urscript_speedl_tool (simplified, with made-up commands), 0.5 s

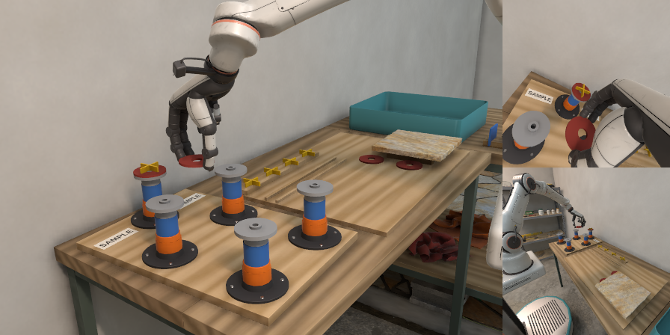R -129 327 993, 0 100 0, -62 0 78, 65, tips 21 21 177, 34 105 178, 9 109 178, -14 60 80, -31 60 73. Base. Camera 1355, -1 34 94, 100 4 0

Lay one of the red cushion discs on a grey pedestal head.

speedl(in_tool([0.165, -0.035, 0.069, 0.00, 0.00, -0.14]), a=5)
rq_move(160)
set_thumb([0.000, 0.000, 0.000])
set_index([0.000, 0.000, 0.000])
set_middle([0.000, 0.000, 0.000])
set_ring([0.000, 0.000, 0.000])
set_little([0.000, 0.000, 0.000])
set_base([0.000, 0.000, 0.000])
